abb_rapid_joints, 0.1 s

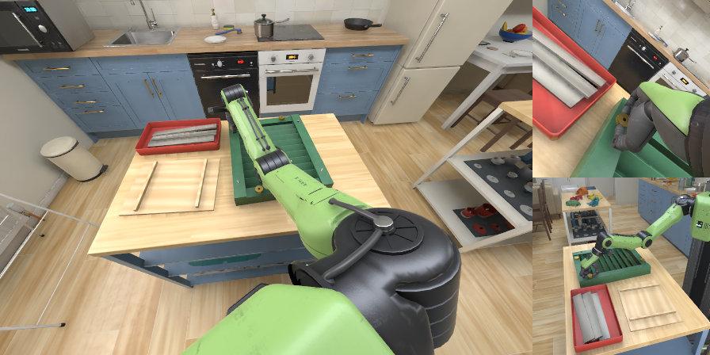R joints 55 12 56 -75 11, 735 -299 52, 0 0 -100, 95 -33 0, 11, tips 17 28 107, 17 65 108, 6 43 74, -10 40 66. Torso joints 642. Base. Head -35 52. Camera 111 -43 541, 51 -35 -79, -57 -82 0
MoveAbsJ [55.4,12.1,55.6,-75.2,11.3], vmax, fine, tool0;
g_MoveTo 11.4;
Set_thumb [17.0,27.9,106.8];
Set_index [17.3,65.4,108.3];
Set_middle [6.3,43.3,73.9];
Set_ring [-9.9,39.9,66.2];
Set_torso [642.1];
Set_base [0.0,0.0,0.0];
Set_head [-34.9,51.9];

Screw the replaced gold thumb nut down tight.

MoveAbsJ [55.3,12.1,55.8,-75.3,11.3], vmax, fine, tool0;
g_MoveTo 0.0;
Set_thumb [17.1,29.8,105.9];
Set_index [18.3,59.4,106.3];
Set_middle [6.3,43.2,70.9];
Set_ring [-9.9,39.9,63.2];
Set_head [-34.8,51.9];
